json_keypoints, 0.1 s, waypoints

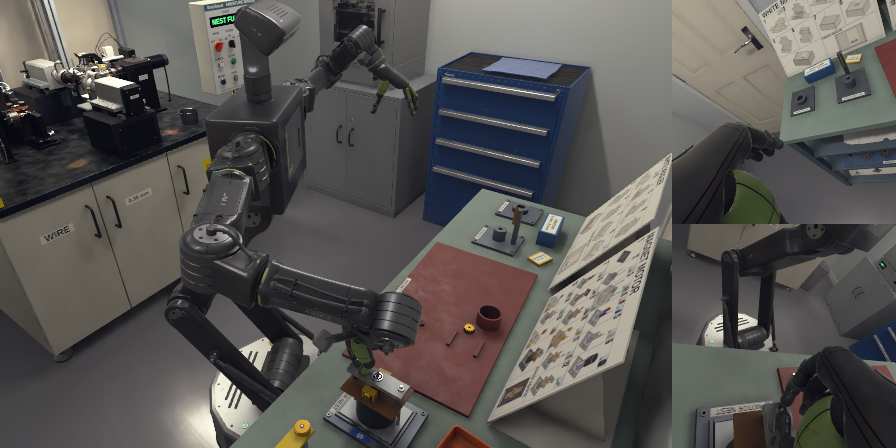R 317 -504 112, 0 -1 -100, -46 89 -1, 0, tips 18 35 106, 19 56 108, 7 44 65, -10 40 58, -21 40 53. L 333 302 306, 0 0 -100, -100 0 0, 96, tips 15 12 123, 21 -106 124, 4 -106 125, -13 -107 122, -28 -104 102. Base. Camera 376 -1083 775, -13 84 -53, 99 15 -1
{"right": {"points": [317.8, -502.4, 232.3, 322.0, -512.6, 112.4, 312.8, -494.8, 112.2], "thumb": [17.6, 35.3, 105.7], "index": [18.5, 56.0, 108.1], "middle": [6.6, 43.5, 65.0], "ring": [-9.9, 40.3, 57.9], "little": [-21.4, 40.0, 52.6]}, "left": {"points": [333.3, 302.0, 426.2, 275.0, 302.0, 306.3, 391.0, 302.1, 306.0], "thumb": [15.0, 12.0, 123.1], "index": [21.1, -105.7, 124.2], "middle": [4.0, -106.2, 125.3], "ring": [-12.6, -106.9, 121.5], "little": [-28.2, -104.4, 102.2]}, "base": [0.0, 0.0, 0.000]}

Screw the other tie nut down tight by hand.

{"right": {"points": [318.0, -504.2, 231.8, 318.0, -514.8, 111.9, 318.1, -494.8, 111.8], "thumb": [17.6, 40.4, 103.2], "index": [19.6, 49.4, 104.5], "middle": [6.5, 43.5, 64.8], "ring": [-10.0, 40.4, 57.7], "little": [-20.9, 39.9, 52.5]}, "left": {"points": [334.0, 302.1, 425.9, 275.7, 302.1, 306.0, 391.7, 302.2, 305.8]}, "base": [-0.2, -0.1, 0.000]}
